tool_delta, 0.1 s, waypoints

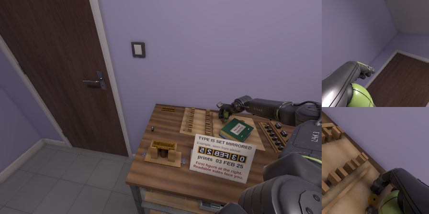R 393 549 619, 1 100 -1, 6 1 100, 33, tips 15 23 124, 24 70 125, 6 70 126, -10 40 66, -21 39 60. L -492 80 -24, 14 -12 98, 92 38 -8, 96, tips 15 12 123, 21 -106 124, 4 -106 125, -13 -107 122, -28 -104 102. Base. Head -33 36. Camera 573, 0 59 81, 100 0 0

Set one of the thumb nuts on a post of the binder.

R500499502500500501501t500499500r500500500l500500500 L500500499500500500500 B500500500 E501500
